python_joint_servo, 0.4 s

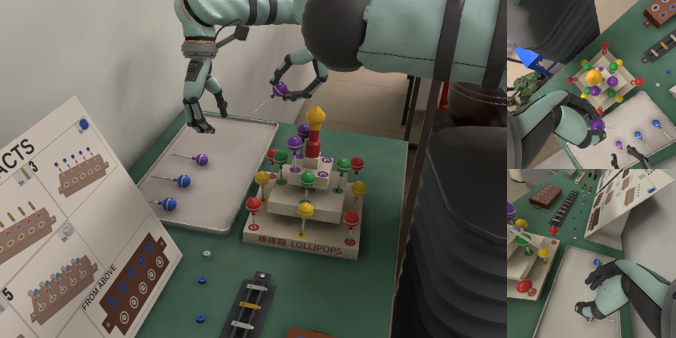R joints 60 38 -43 65 114 -102 11, 537 -180 929, -42 -11 -90, 51 79 -34, 32, tips 13 17 105, 20 62 105, 5 62 106. L joints 96 10 -75 87 110 -105 -52, 415 -128 1024, 74 -5 -67, 67 2 74, 18, tips 13 -22 104, 20 -53 105, 6 -54 105. Torso joints 295. Base. Camera 403 713 1398, 6 -84 -54, -100 -8 2
right.servo_j([1.056, 0.664, -0.742, 1.132, 1.987, -1.780, 0.198])
right.gripper.move(0.032)
right.move_thumb(0.013, 0.017, 0.105)
right.move_index(0.020, 0.062, 0.105)
right.move_middle(0.005, 0.062, 0.106)
left.servo_j([1.668, 0.166, -1.302, 1.518, 1.928, -1.824, -0.901])
left.gripper.move(0.018)
left.move_thumb(0.013, -0.022, 0.104)
left.move_index(0.020, -0.053, 0.105)
left.move_middle(0.006, -0.054, 0.105)
torso.move(0.295)
base.move(0.000, 0.000, 0.000)

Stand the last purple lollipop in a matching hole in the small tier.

right.servo_j([0.903, 0.669, -0.674, 1.164, 1.639, -1.436, -0.044])
right.move_thumb(0.012, 0.016, 0.105)
left.servo_j([1.746, 0.198, -1.250, 1.502, 2.265, -1.976, -1.085])
left.gripper.move(0.004)
left.move_thumb(0.014, -0.034, 0.101)
left.move_index(0.019, -0.048, 0.103)
left.move_middle(0.005, -0.047, 0.103)
